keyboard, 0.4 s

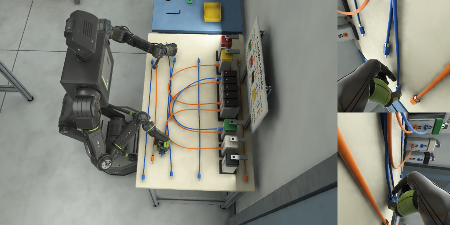R -54 1594 498, 1 62 -79, 100 -6 -3, 2, tips 15 34 124, 16 58 125, 7 43 71, -10 40 63, -21 39 56. L -26 1588 1175, -20 56 80, -92 -40 4, 13, tips 15 -27 124, 15 -67 125, 6 -44 74, -10 -40 65, -21 -38 58. Base. Camera 1607, -1 91 42, 100 1 0

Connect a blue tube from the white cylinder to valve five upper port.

R> x2 middle 0 0 -3 ring 0 0 -3 little 0 0 -3 L> a1 f2 w10 k1 l15 index 0 1 1 ring 0 0 1
